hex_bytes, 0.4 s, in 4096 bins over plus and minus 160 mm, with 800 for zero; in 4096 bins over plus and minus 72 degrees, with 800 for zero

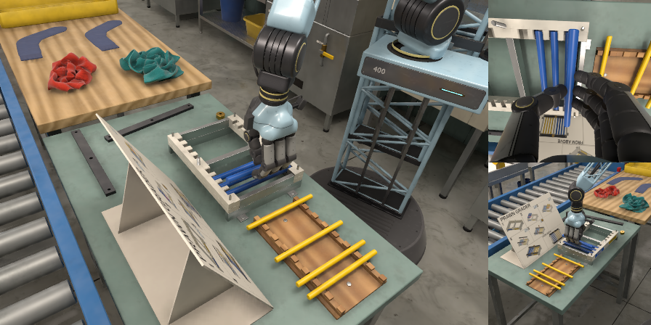R 74 538 661, -3 100 3, 56 4 -82, 9, tips 0 -16 175, 30 16 178, 0 16 178, -30 15 178. Base. Camera 1415, 3 63 77, 100 -5 0

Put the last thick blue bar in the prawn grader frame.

7F543087F7FA7FE7FFFFF8007F280780080080080080080080080E803800800800
